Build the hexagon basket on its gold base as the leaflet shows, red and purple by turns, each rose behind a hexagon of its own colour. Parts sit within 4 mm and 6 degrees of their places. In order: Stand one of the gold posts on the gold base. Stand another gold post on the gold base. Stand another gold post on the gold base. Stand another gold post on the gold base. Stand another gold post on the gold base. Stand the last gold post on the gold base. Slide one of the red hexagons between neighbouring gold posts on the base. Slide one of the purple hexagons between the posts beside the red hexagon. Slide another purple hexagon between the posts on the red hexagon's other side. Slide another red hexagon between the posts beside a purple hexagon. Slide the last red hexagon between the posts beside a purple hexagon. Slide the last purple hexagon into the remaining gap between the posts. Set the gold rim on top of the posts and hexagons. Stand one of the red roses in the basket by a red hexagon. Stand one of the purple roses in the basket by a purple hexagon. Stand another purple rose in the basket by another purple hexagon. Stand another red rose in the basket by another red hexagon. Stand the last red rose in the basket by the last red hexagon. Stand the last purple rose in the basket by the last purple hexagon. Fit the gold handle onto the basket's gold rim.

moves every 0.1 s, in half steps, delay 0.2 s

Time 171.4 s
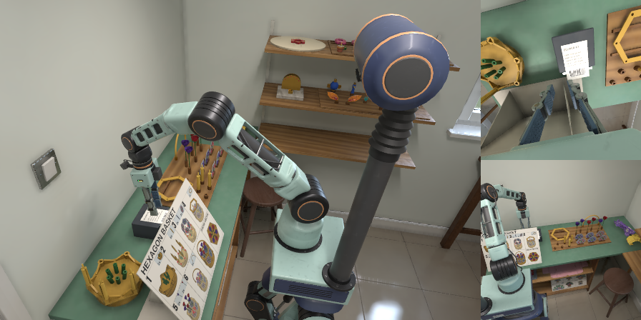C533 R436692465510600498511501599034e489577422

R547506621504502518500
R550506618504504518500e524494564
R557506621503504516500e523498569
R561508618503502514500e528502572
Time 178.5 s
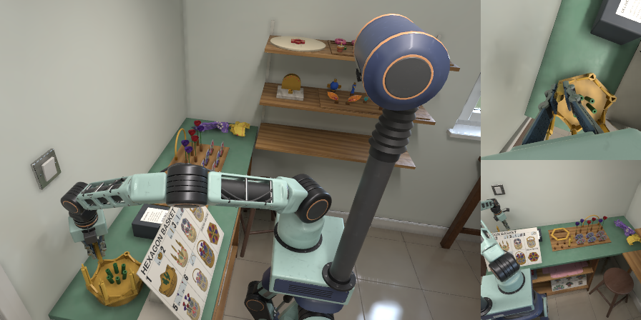C533 R394710419493599515590499544014e476608385

R500512500
R500510500
R502510500
R502508500
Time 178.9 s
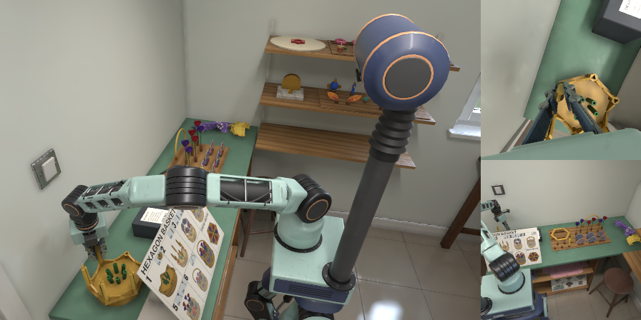C533 R394713419493599516590499544014e476609385

hold
hold
R500500500498500498515
Re499508496
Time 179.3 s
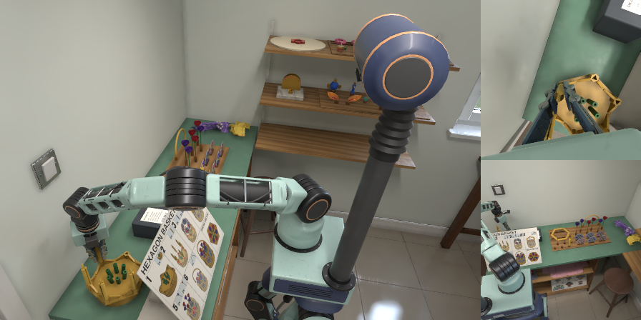C533 R394714419493598516590500544014e476610385

R500500500500500500500
hold
hold
hold
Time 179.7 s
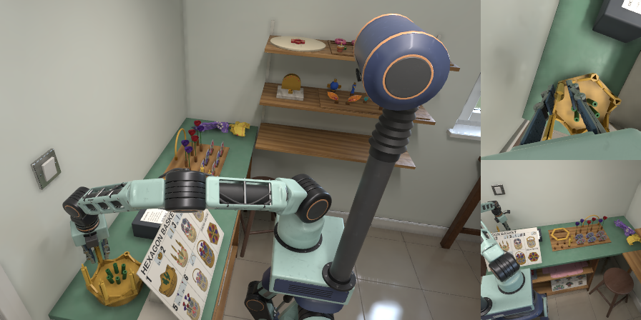C533 R394714419493599515590500544030e475611384

hold
R500472500
R500442500
R500416500
R503404503500502500504
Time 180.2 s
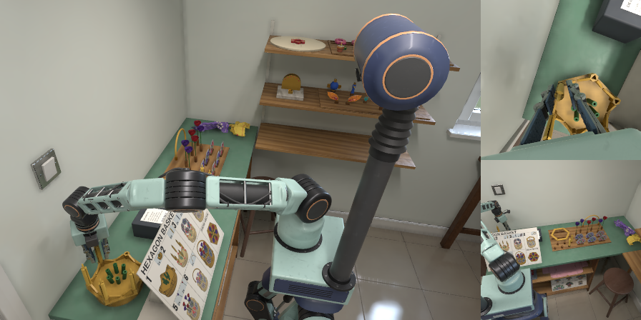C533 R394710419493599515590500544030e477607384

R519406529500506500500
R540420561500510498500
R558456588500516498500
R569488602500524500500
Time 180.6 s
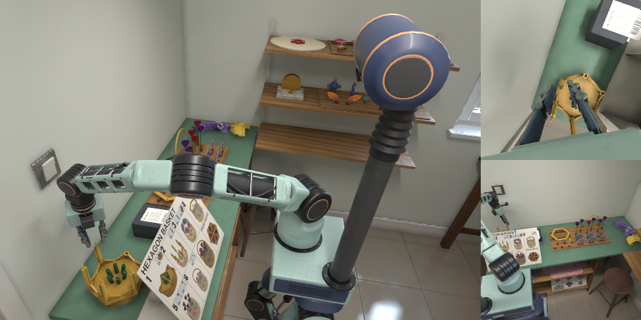C533 R397690423493599515591500542034e482595386

R573506607500528500500e509476521
R575510608500532498500e501486524
R575512608502534498500
R572510605502536500500
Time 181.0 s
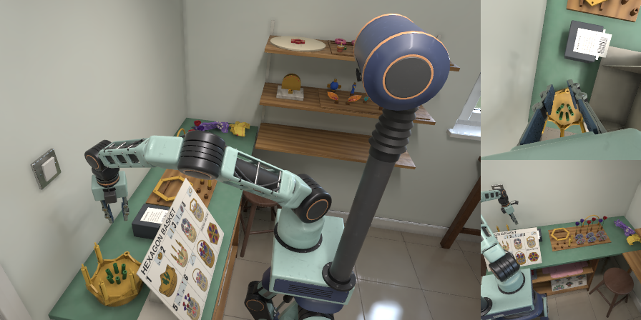C533 R412688445496599516597500525034e484588392

R575508608500538500500
R573508609500540498500
R573510607502540498500
R575512607502540500500e484512549
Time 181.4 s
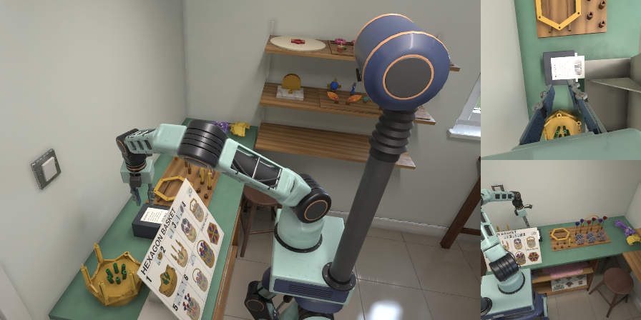C533 R427690468500599516600500497034e483586401

R575510607500538500500e483514555
R575510607500536500500e483516563
R573510607500536500500
R573510607502534500500
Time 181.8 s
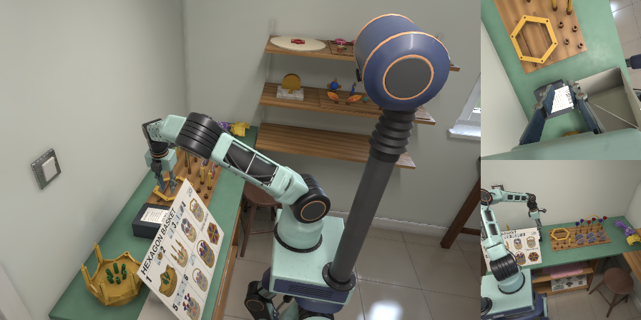C533 R443692492506599515595499468034e479589414

R573508607502530500500
R572510603500526500500
R566508596500522500500e500526576
R560510587502516500500
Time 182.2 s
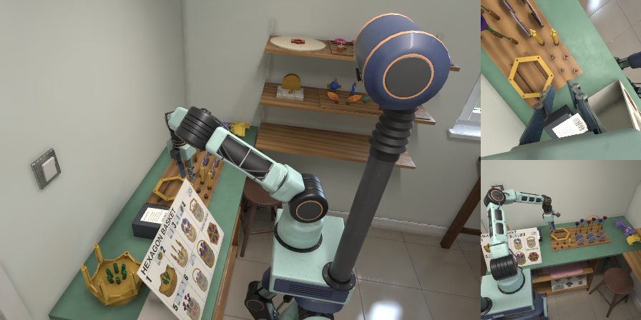C533 R459694515509599513584499446034e478593432

R546510570502508500500
R538514553502504500500
R524518534
R512520516
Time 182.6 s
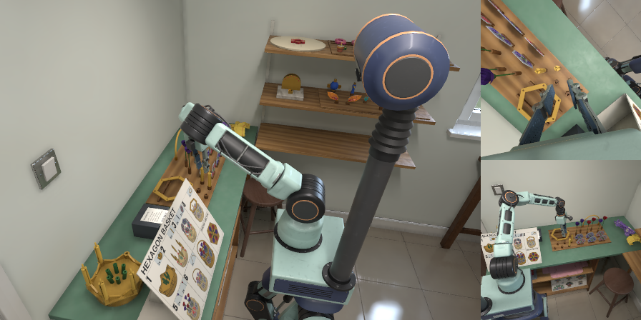C533 R470697533511599512578499437034e479598445

R503514505
hold
hold
hold
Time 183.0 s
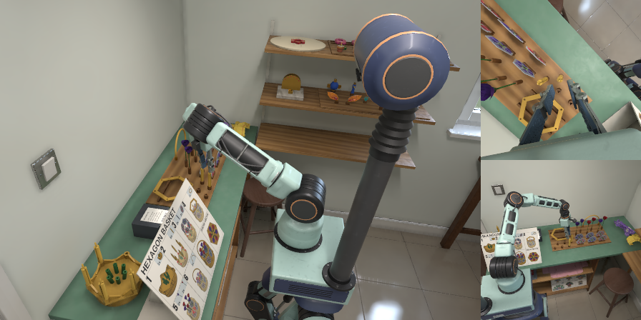C533 R473700536511599512578499437034e479600447

R503540505
R508580510
R511598514e488554531
R511590514500500502494e492550528
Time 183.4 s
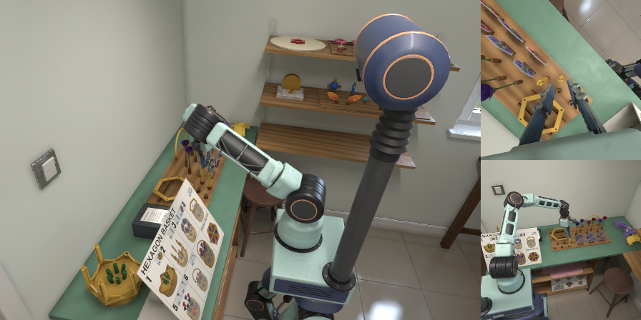C533 R473706537511599512578499437034e479604450

R508562508e496534519
R503530503
R500508500
hold
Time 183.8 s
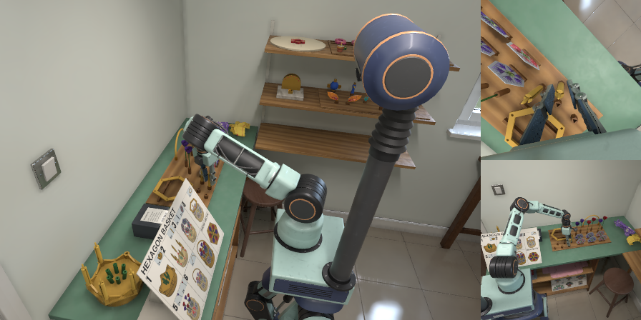C533 R475722539510599512578499437028e477612454

hold
R500500500500500500472
hold
hold
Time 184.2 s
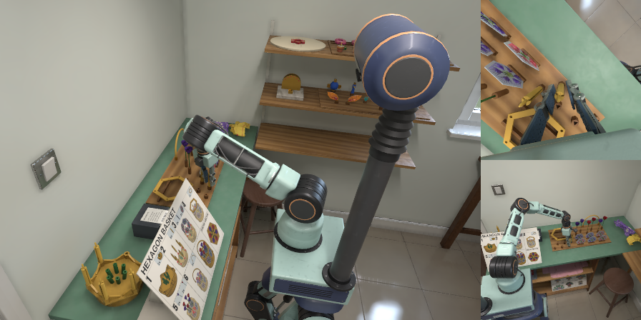C533 R475723539510599512578500437026e477612454

hold
hold
hold
hold
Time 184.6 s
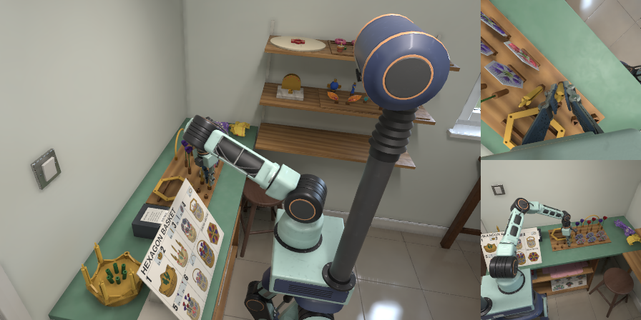C533 R475723539510599512578500437014e477612454

hold
R500468500
R497432497
R484408481500504500500
R467406462500508498500
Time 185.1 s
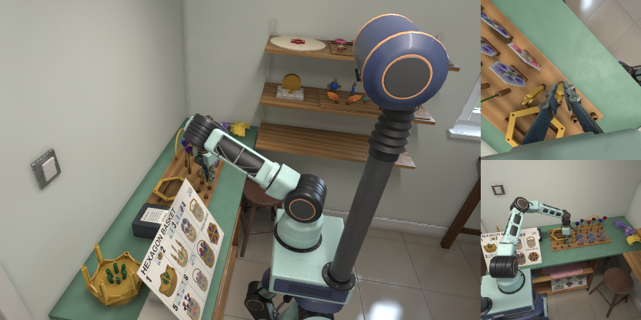C533 R475716539510599512578500437014e478607452

R447428434500514498500
R432456413498520498500e480488420
R424478398500524498500e475502415
R423492392500526498500e479506414
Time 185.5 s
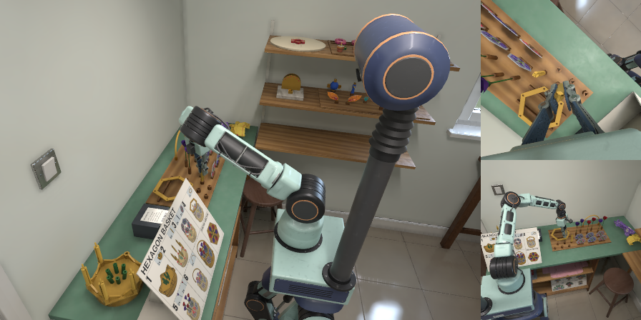C533 R465700526511599511571500430014e477600438

R431498390500528500500e484508419
R434500385498532500500e489508423
R440500384498532500500e493508424
R444498383498532500500e496510425
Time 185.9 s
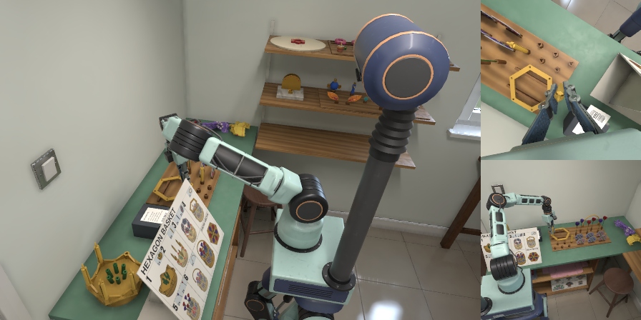C533 R450699501515599509554499416014e473601420

R449498378498534500500
R455498379500534498500
R460500376498534498500
R464500375498532500500
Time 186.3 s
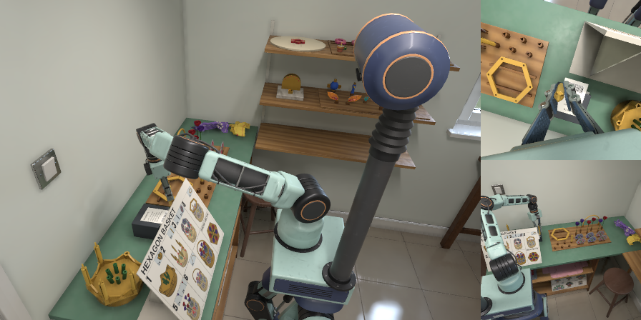C533 R439698475517598505531499405014e473602403

R469500376498530500500e517506429
R474498373498530500500
R480498373500526500500
R485500376500522500500
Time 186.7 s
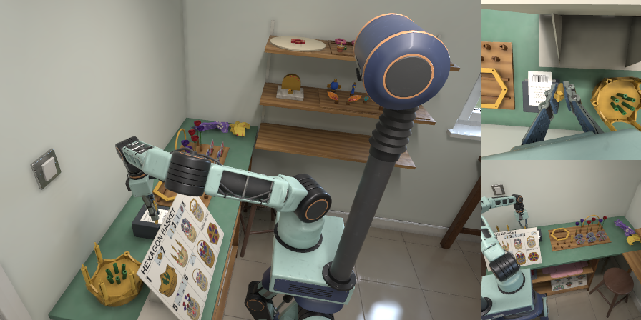C533 R432698448518598500508499400014e477603387

R489508386498520498500e526508443
R492520399498514498500e522514450
R497534431498508500500e513514466
R500542455e504518479
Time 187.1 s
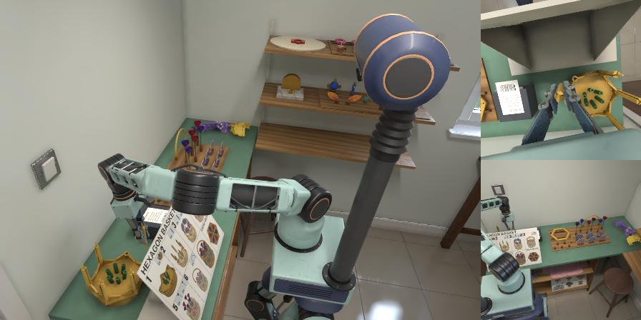C533 R430700423519598498494499400014e483604374

R500538482
R498530492
R500514500
hold
